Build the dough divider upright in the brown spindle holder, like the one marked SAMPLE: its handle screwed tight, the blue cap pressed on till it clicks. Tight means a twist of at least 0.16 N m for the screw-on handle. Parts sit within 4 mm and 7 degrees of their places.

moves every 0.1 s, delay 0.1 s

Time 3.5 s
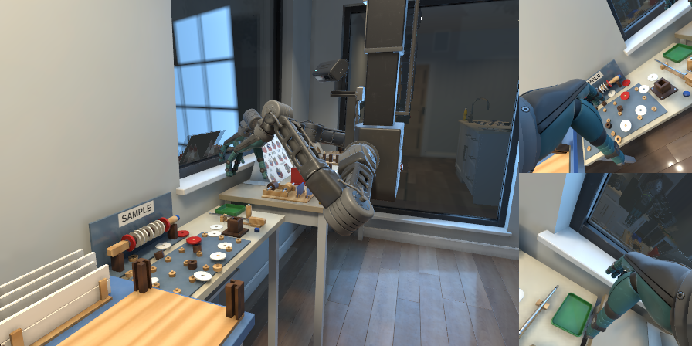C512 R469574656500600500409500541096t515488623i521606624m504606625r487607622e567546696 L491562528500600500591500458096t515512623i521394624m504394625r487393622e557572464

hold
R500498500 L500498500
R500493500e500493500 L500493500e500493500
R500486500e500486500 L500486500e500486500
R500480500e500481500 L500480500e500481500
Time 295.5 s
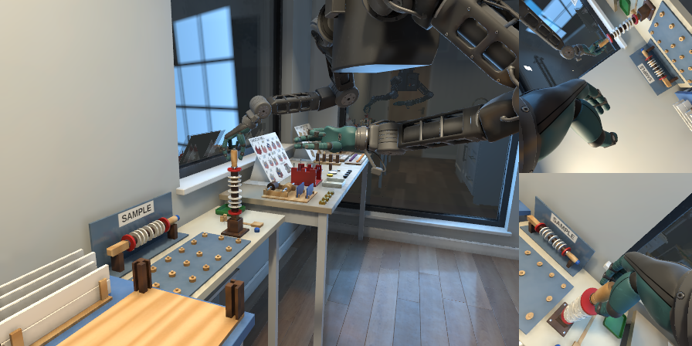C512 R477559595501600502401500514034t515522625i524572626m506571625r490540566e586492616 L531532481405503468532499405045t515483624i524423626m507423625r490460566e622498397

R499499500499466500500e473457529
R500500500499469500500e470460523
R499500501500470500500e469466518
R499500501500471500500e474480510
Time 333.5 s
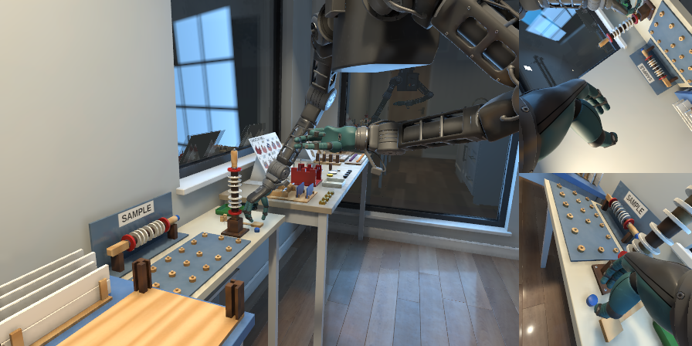C512 R499626598500600500406500466039t515520624i524574625m507574625r490541566e565499616 L531532481405503468532499405045t515483624i524423626m507423625r490460566e622497398

hold
Re506504497
hold
Re506504496
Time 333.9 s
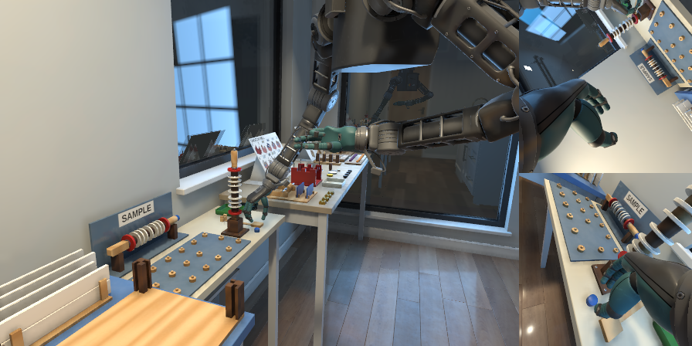C512 R499626598500600500406500466039t515520624i524574625m507574625r490541566e567500615 L531532481405503468532499405045t515483624i524423626m507423625r490460566e622497398

hold
Re506504495
Re507505494
Re507505494
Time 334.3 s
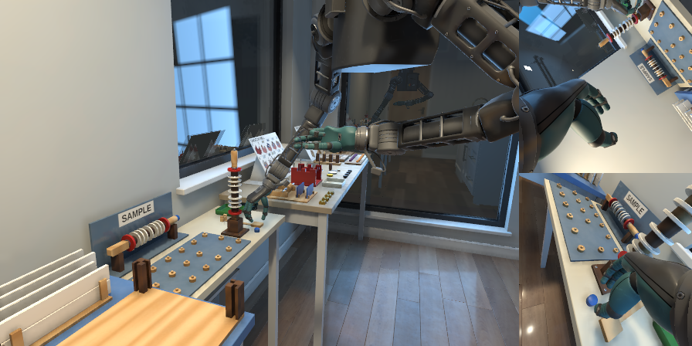C512 R499625599500600500406500466039t515520624i524574625m507574625r490541566e569502613 L531532481405503468532499405045t515483624i524423626m507423625r490460566e622497398

R500500500500499500500e507505494
R500500500e508506492
Re509507491
Re510508489
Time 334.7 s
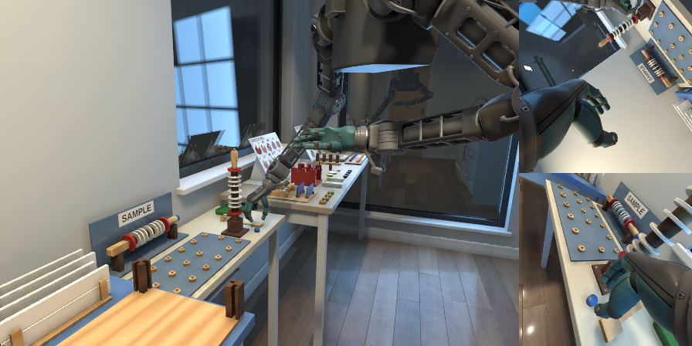C512 R499625598500600500406500465039t515520624i524574625m507574625r490541566e572504610 L531532481405503468532499405045t515483624i524423626m507423625r490460566e622498398

Re511509486
Re510509486
hold
hold
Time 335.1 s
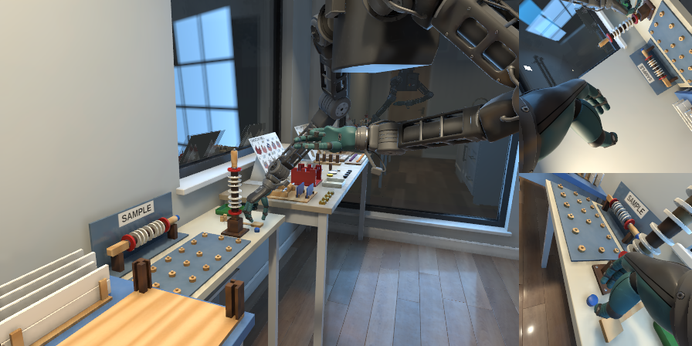C512 R499626598500600500406500465039t515520624i524574625m507574625r490541566e576507604 L531532481405503468532499405045t515483624i524423626m507423625r490460566e622497398

hold
Re503503495
Re506507488
Re508510483
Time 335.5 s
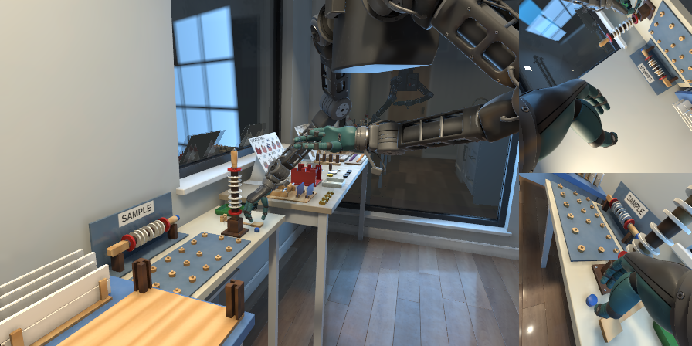C512 R499625599500600500406500465039t515520624i524574625m507574625r490541566e577508603 L531532481405503468532499405045t515483624i524423626m507423625r490460566e622498398

Re508511480
R500500500e507511478
Re505511479
hold
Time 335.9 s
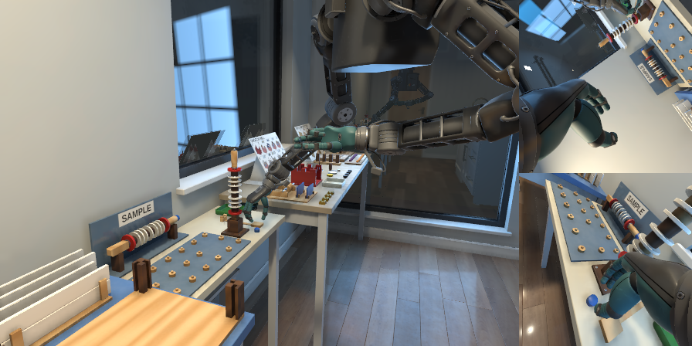C512 R499625598500600500406500465039t515520624i524574625m507574625r490541566e580512595 L531532481405503468532499405045t515483624i524423626m507423625r490460566e622497398

hold
hold
hold
hold
R499509499
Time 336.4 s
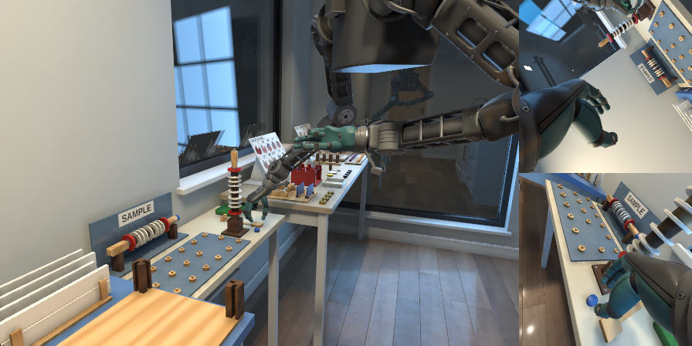C512 R499626598500600500406500465039t515520624i524574625m507574625r490541566e581514592 L531532481405503468532499405045t515483624i524423626m507423625r490460566e622498398

R499518498
R498522498
R499522499
R500517500
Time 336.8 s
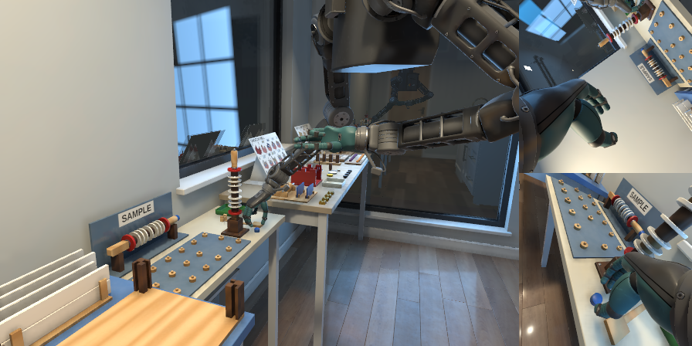C512 R499632598500600500406500465039t515520624i524574625m507574625r490541566e576517588 L531532481405503468532499405045t515483624i524423626m507423625r490460566e622498398

R500512500
hold
R500502501
Rm499503501
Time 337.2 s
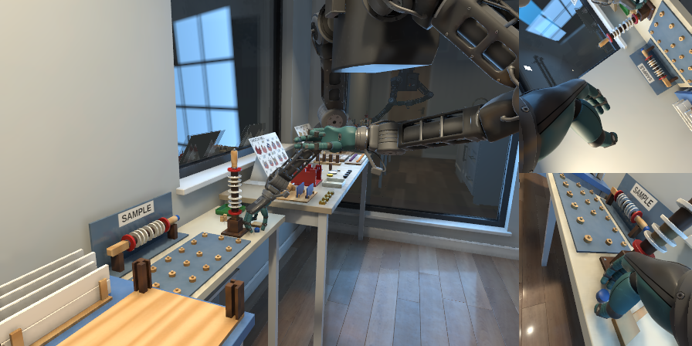C512 R499637597500600500406499465038t515520624i524574625m507572625r490541566e570519585 L531532481405503468532499405045t515483624i524423626m507423625r490460566e622497398

R499501501
Rt500505500i500496501m499497501
R499501501m500496501
Ri499496500m500496500
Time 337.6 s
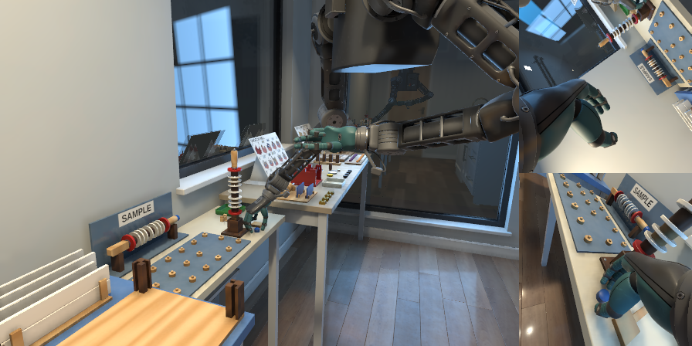C512 R499637597499600500406499465034t515522624i524573625m506570625r490541566e570519585 L531532481405503468532499405045t515483624i524423626m507423625r490460566e622498398

Rt500505500i499494500m500495500
Ri500494500m500495500
Rt499505500i500495500m500495500
Rt500505500i500494500m500495500
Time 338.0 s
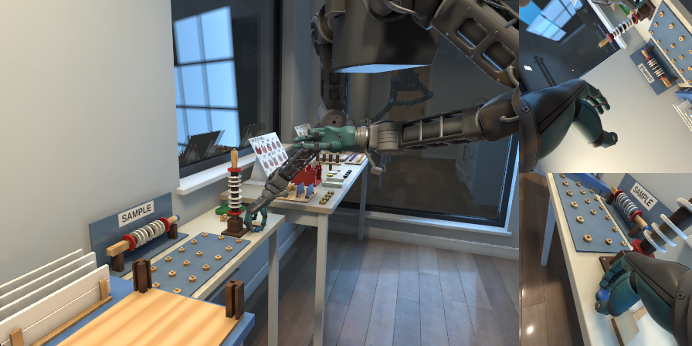C512 R499637598500600500406500465025t515526625i524567626m506564625r490541566e570519585 L531532481405503468532499405045t515483624i524423626m507423625r490460566e622498398

Rt500505500i500494500m500495500
Rt500505500i500494500m500497500
Rt500500499i500493499m500500499
Rt500505499i500497499m500497499
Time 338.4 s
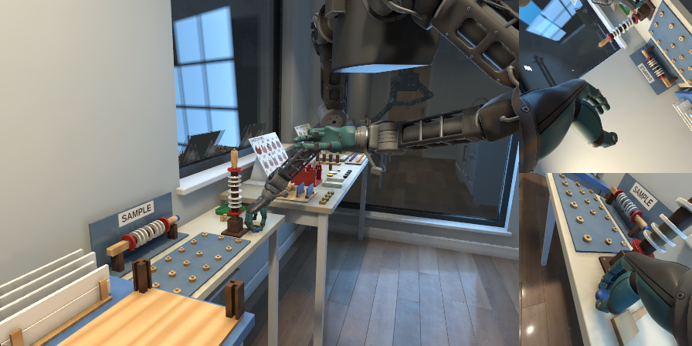C512 R499637598500600500406500465019t515527625i524561626m506561626r490541566e570519585 L531532481405503468532499405045t515483624i524423626m507423625r490460566e622498398

Rt501512497i499495498m500494498r500500499
Rt502519495i498493497m499492497r500500497
Rt502521494i498492497m499492496
Ri498491497r500500497
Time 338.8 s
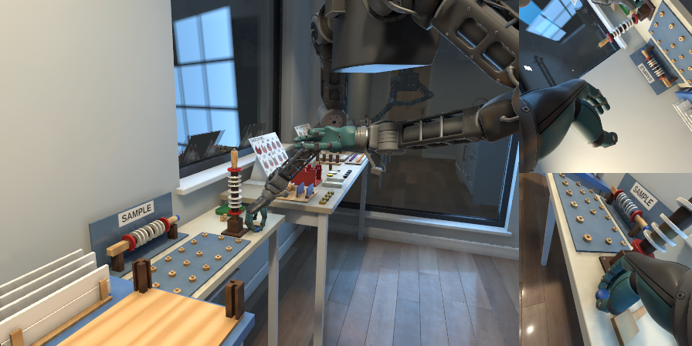C512 R499637598500600500406500465016t515528625i524560625m506559625r490541564e570519585 L531532481405503468532499405045t515483624i524423626m507423625r490460566e622498398

Rt502519494r500500497
hold
R500500499r500500497
R500492499
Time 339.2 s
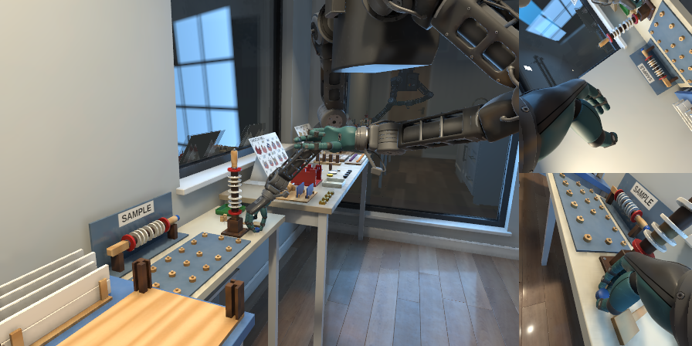C512 R499637598500600500406500465016t515529624i524560625m506559625r490541561e570519586 L531532481405503468532499405045t515483624i524423626m507423625r490460566e622498398

R500481500m500492497r500501497
R501467501500498500500e529485519
R501456499500497500500e533479524
R502449496500497500500r500501498e534475526
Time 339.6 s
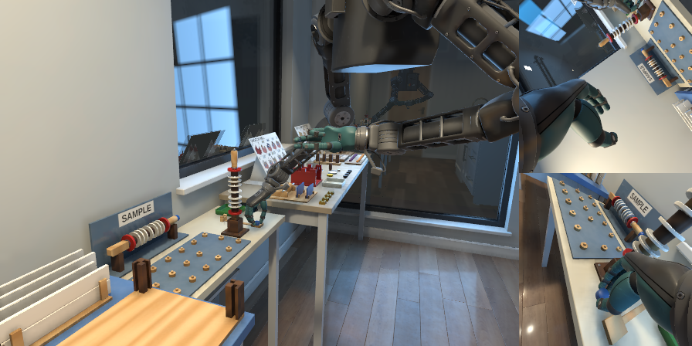C512 R499627598500600500407500463016t515529624i524561626m506560625r490542557e578516590 L531532481405503468532499405045t515483624i524423626m507423625r490460566e622498397

R504447495499497500500
R506446494499497500500
R506446494499497500500
R506447494500497500500
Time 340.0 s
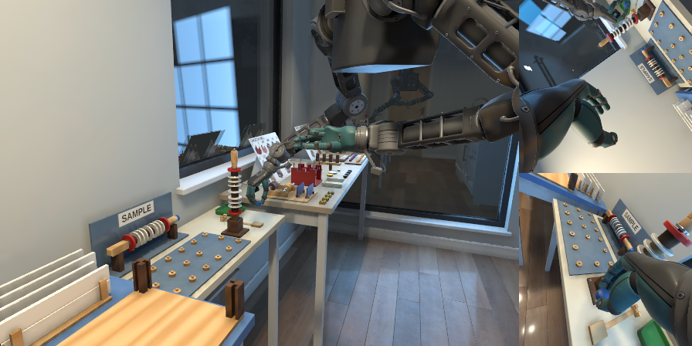C512 R501604596500600500409500459016t515529624i524561626m506560625r490542556e592504600 L531532481405503468532499405045t515483624i524423626m507423625r490460566e622498397

R505447495500497500500
R503447495499497500500
R499446497499497500500
R494446499500497500500e510486505
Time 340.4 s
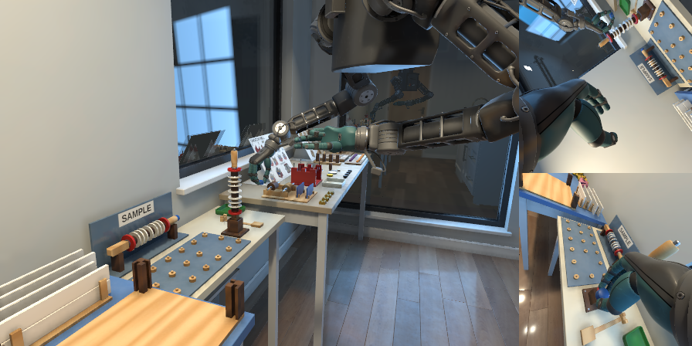C512 R503581594500600500410500455016t515529624i524561626m506560625r490542556e602494604 L531532481405503468532499405045t515483624i524423626m507423625r490460566e622498397

R489448500500497500500e507501493
R483450503e498509492
R477453506500498499500e487506505
R470456509500497499500e475501519
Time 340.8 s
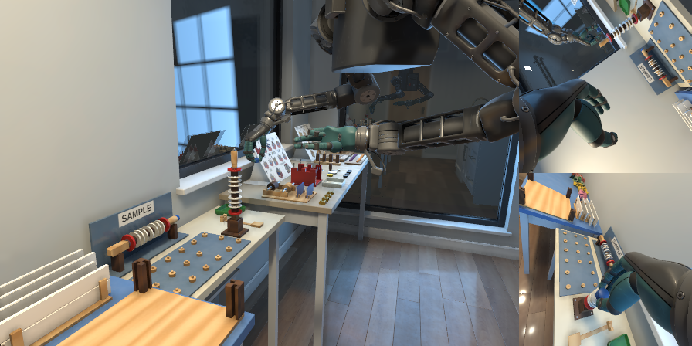C512 R497559595500600500412500452016t515529624i524561626m506560625r490542556e605492603 L531532481405503468532499405045t515483624i524423626m507423625r490460566e622498398

R464462509500497500500e467500524
R460474507500495500500
R459486506500494500500
R464496505500495500500
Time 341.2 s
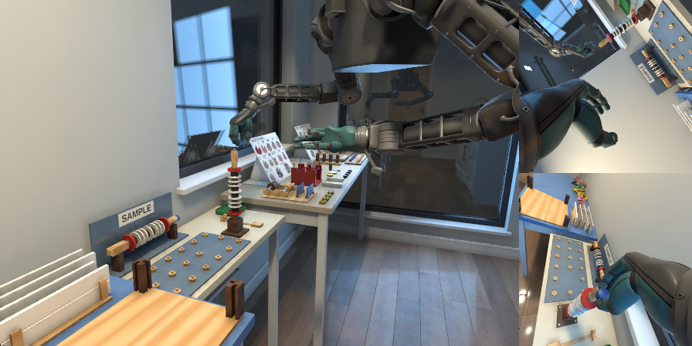C512 R481545598500600500415500447016t515529624i524561626m506560625r490542556e592493613 L531532481405503468532499405045t515483624i524423626m507423625r490460566e622497398

R474503503500496500500
R487504501500497500500
R496502500
hold
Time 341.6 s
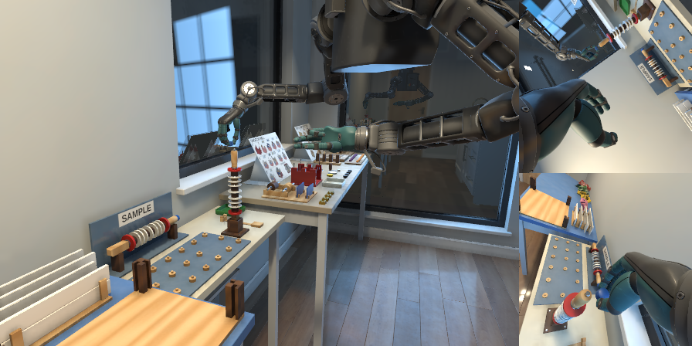C512 R472545600501600500418501442016t515529624i524561626m506560625r490542556e579493618 L531532481405503468532499405045t515483624i524423626m507423625r490460566e622497398

R500500500500500501500
hold
Rt501518495m500491496r500501500
R501500499
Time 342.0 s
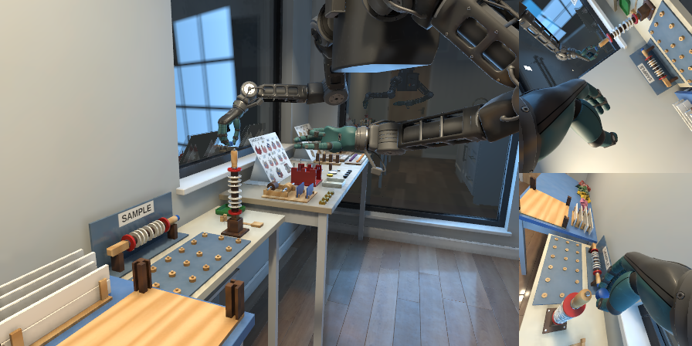C512 R472545600500600500418500442016t515529624i524561626m506560625r490542556e579493618 L531532481405503468532499405045t515483624i524423626m507423625r490460566e622497398

R506501494
R511502490
R511504490
R508504493
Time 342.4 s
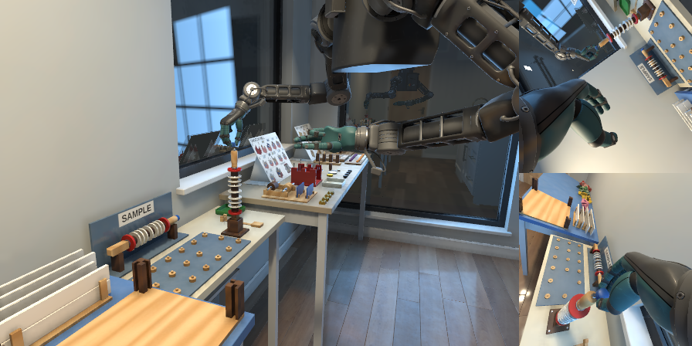C512 R475546597500600500418500442016t515529624i524560626m507560625r490543556e582494617 L531532481405503468532499405045t515483624i524423626m507423625r490460566e622497398

R504503497
hold
R500500500
hold
Rt502521493i498489496m499489495
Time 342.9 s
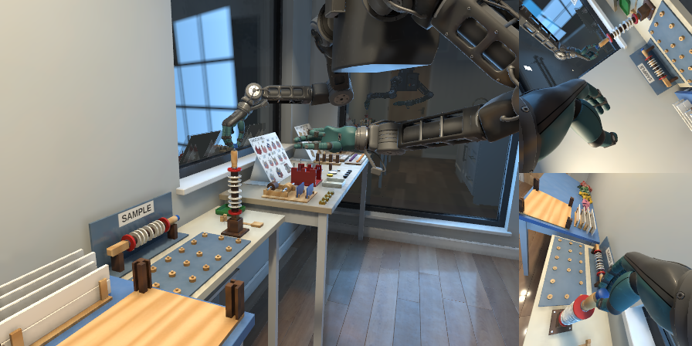C512 R477547596500600500418500442016t515529624i524560626m507560625r490543556e584494615 L531532481405503468532499405045t515483624i524423626m507423625r490460566e622497398

R500502500t503528490i498486495m499486493
R500505500t503529489
R500506500
R500506500m499485492
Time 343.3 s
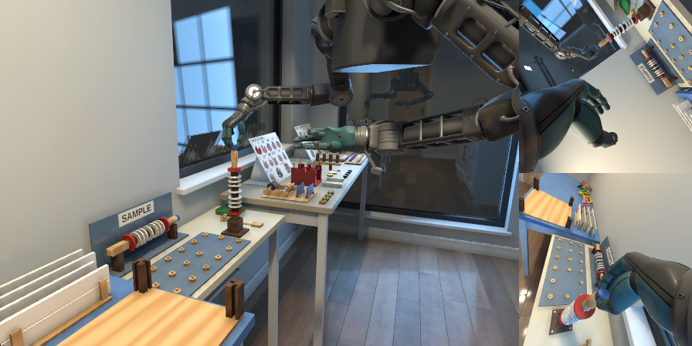C512 R477548596500600500418500442015t515530624i525560625m507560625r490543556e584494615 L531532481405503468532499405045t515483624i524423626m507423625r490460566e622497398

R500506500i496486494
R500506500
R501507500
R502508500
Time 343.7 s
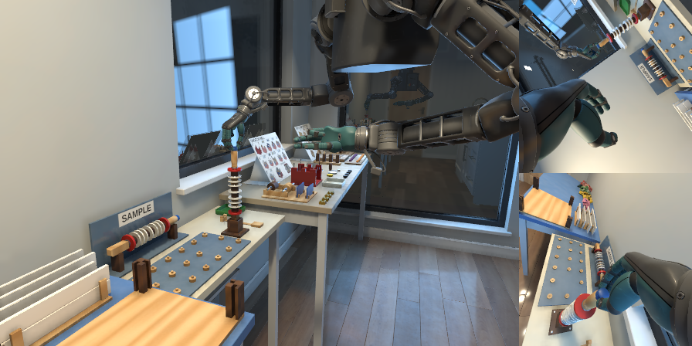C512 R476550596499600500418500442015t515529624i523560625m507559625r490543556e583495615 L531532481405503468532499405045t515483624i524423626m507423625r490460566e622497398

R502510500
R502512500
R501501499500500500500t504529489i498487496m498487494
R503500499500500499500
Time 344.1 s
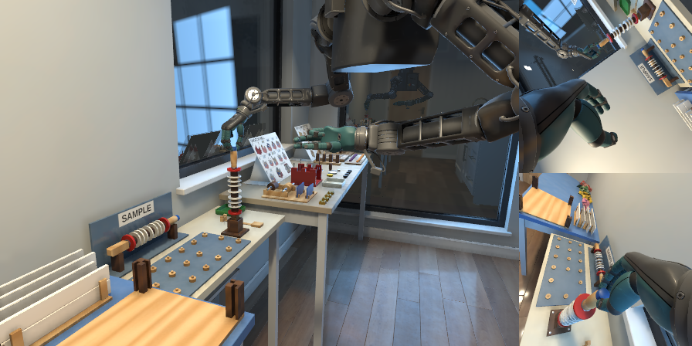C512 R475550596498600500418499442015t514529625i523559625m507558624r490543556e583495614 L531532481405502468532499405045t515483624i524423626m507423625r490460566e622497398

hold
Rt504529489i498485494m500487494
hold
hold
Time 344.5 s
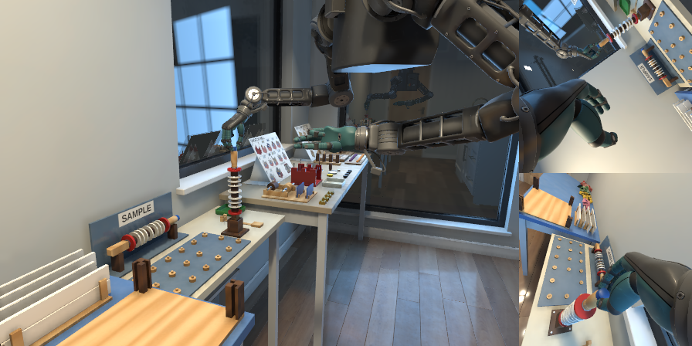C512 R476550596499600500419499442014t514529624i524559625m505558624r490543556e583495615 L531532481405503468532499405045t515483624i524423626m507423625r490460566e622498398

R502501500t503528490i497487495m500488495
R502501500500500499500t501514496i498494498m500494498
Rt500499500i500501500m499500500
Rt500498500i500502500m500502500
R501500500t500496500i500504500m500505500
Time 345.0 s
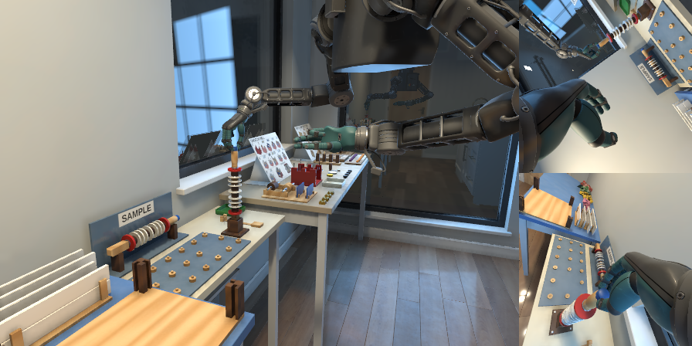C512 R476550596500600500418500442016t514528625i524560625m505559625r490543556e583495615 L531532481405503468532499405045t515483624i524423626m507423625r490460566e622497398

R500493501t500490499i501513500m500513500r500499503
R500484503t501489500i500516500m501518500r500497506
R498477510t501494500i499511500m501511500r500497507
R497473518t501499500i499504500r500499506
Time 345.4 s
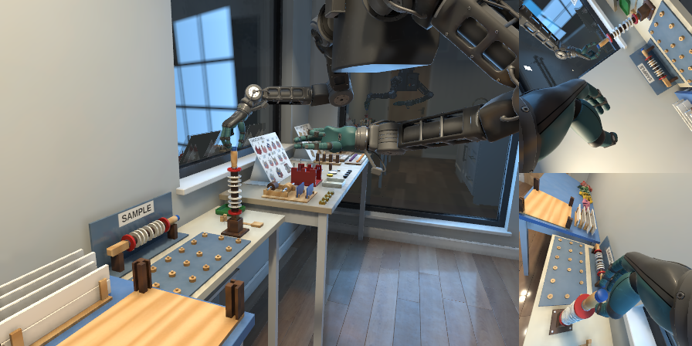C512 R476547596500600500418500442037t514519624i525572625m505571625r490542559e584494615 L531532481405503468532499405045t515483624i524423626m507423625r490460566e622497398

R496472525r500500504
R496474528t500501500i500499500r500500503
R496479524
R497486517
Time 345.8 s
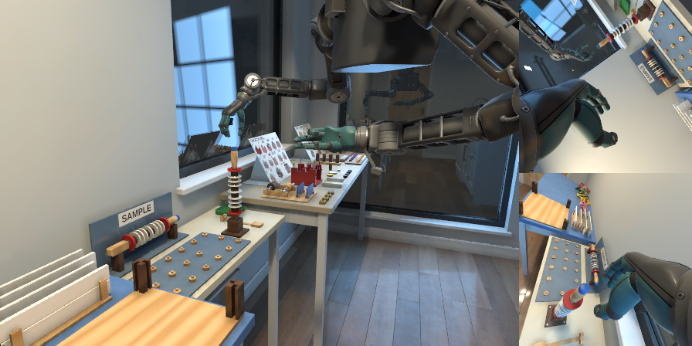C512 R475535606500600500419500442043t515518624i524576625m506576625r490540565e582491618 L531532481405503468532499405045t515483624i524423626m507423625r490460566e622497397

R499493508
hold
hold
hold
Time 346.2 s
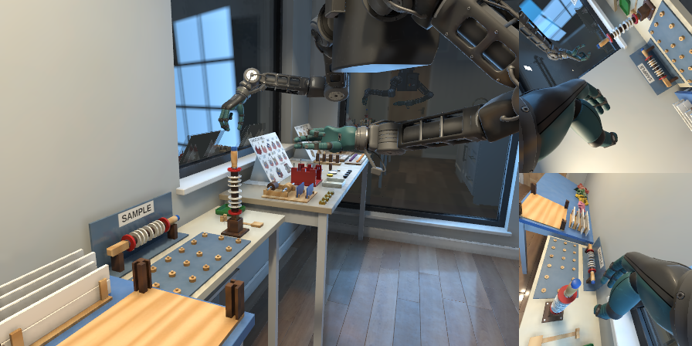C512 R475531610500600500418500442042t515518624i524575625m506576625r490540566e581490620 L531532481405503468532499405045t515483624i524423626m507423625r490460566e622497398

hold
hold
hold
hold
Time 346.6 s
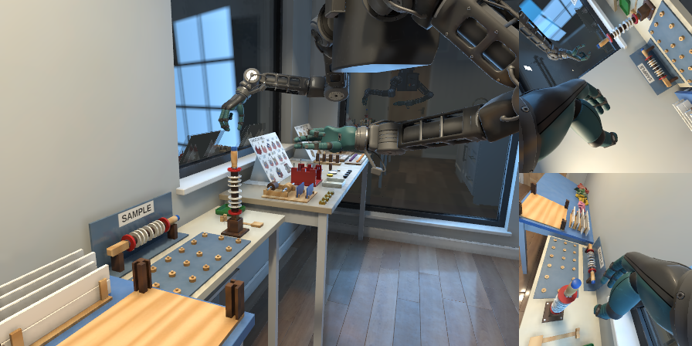C512 R475532610500600500418500442042t515518624i524575625m506576625r490540566e581490620 L531532481405503468532499405045t515483624i524423626m507423625r490460566e622497398

hold
hold
hold
hold
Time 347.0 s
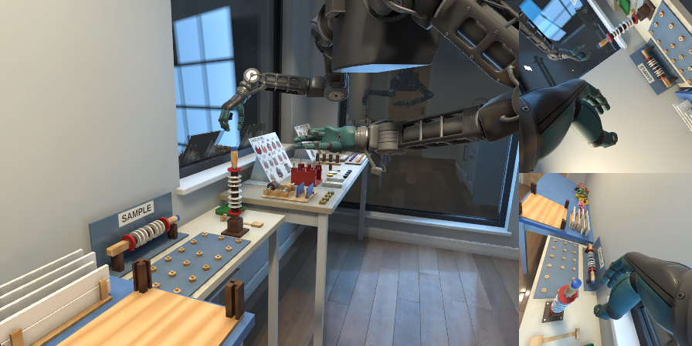C512 R475532610500600500418500442042t515518624i524575625m506576625r490540566e581490620 L531532481405503468532499405045t515483624i524423626m507423625r490460566e622497398

done
